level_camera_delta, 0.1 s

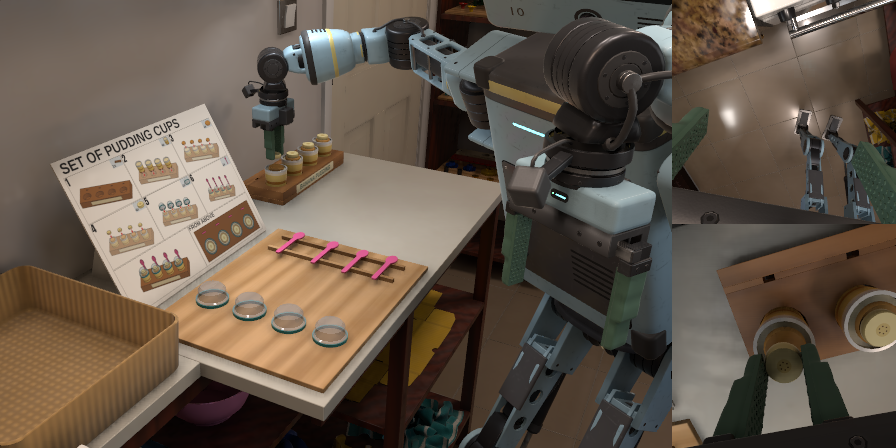R -132 587 1627, 1 100 2, 48 -2 88, 27. L 209 335 557, 0 100 0, -51 0 86, 110. Base. Camera 1560, 1 43 90, 100 -2 0

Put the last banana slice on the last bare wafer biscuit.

R502504499500500500499 L500500500 B500500500
